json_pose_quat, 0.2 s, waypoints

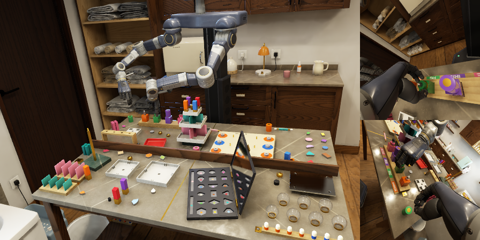R 465 -299 133, 2 4 -100, 50 87 4, 5, tips 15 35 124, 24 53 125, 6 55 125, -10 42 59, -22 40 54. L 431 -90 85, 2 -3 -100, 65 76 -1, 28, tips 18 -26 124, 24 -70 126, 6 -67 125, -10 -41 58, -22 -40 53. Base. Camera 1541 1138 752, -67 -62 -40, -65 76 -9
{"right": {"position": [0.465, -0.299, 0.133], "rotation": [0.005, 0.258, 0.966, 0.021], "gripper": 0.005, "thumb": [0.015, 0.035, 0.124], "index": [0.024, 0.053, 0.125], "middle": [0.006, 0.055, 0.125], "ring": [-0.010, 0.042, 0.059], "little": [-0.022, 0.040, 0.054]}, "left": {"position": [0.431, -0.090, 0.085], "rotation": [0.015, 0.346, 0.938, -0.012], "gripper": 0.028, "thumb": [0.018, -0.026, 0.124], "index": [0.024, -0.070, 0.126], "middle": [0.006, -0.067, 0.125], "ring": [-0.010, -0.041, 0.058], "little": [-0.022, -0.040, 0.053]}, "base": [0.000, 0.000, 0.000]}

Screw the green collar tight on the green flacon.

{"right": {"gripper": 0.000, "thumb": [0.017, 0.041, 0.123], "index": [0.023, 0.049, 0.124], "middle": [0.006, 0.054, 0.125], "ring": [-0.011, 0.042, 0.059], "little": [-0.021, 0.040, 0.054]}, "left": {"gripper": 0.035, "thumb": [0.016, -0.023, 0.124], "index": [0.024, -0.072, 0.125], "middle": [0.006, -0.071, 0.126], "ring": [-0.010, -0.040, 0.062], "little": [-0.021, -0.038, 0.057]}}
